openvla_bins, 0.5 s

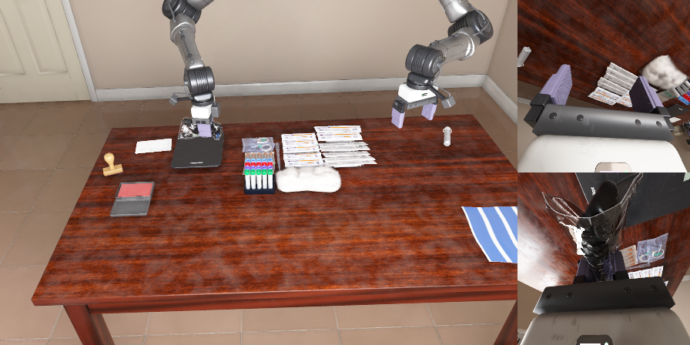R -166 -135 1402, 3 79 62, 15 -61 78, 21. L 443 -158 1271, 4 79 61, -93 25 -27, 94. Base. Camera 890, -4 -79 -61

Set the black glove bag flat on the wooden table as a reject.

128 128 128 128 128 128 41 128 128 128 128 128 128 255 231 89 117
